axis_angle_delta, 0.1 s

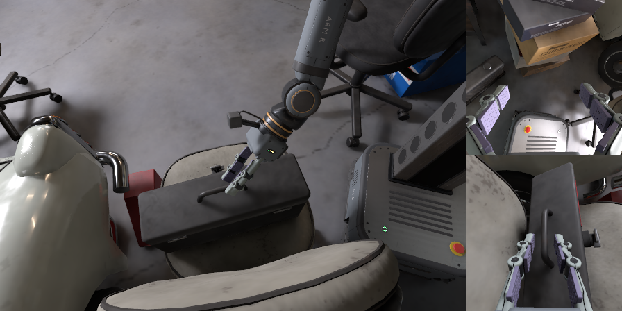R 288 -609 688, 62 -45 -65, -78 -48 -41, 32. L 340 240 741, 64 -19 -74, 18 -90 39, 106. Camera 495 -504 1222, -44 -20 -87, -30 95 -7

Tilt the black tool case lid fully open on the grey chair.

right position: 1.6 -1.0 -1.5; rotation: 0.97 0.21 -0.12 0.1
left position: 0.0 0.0 0.0
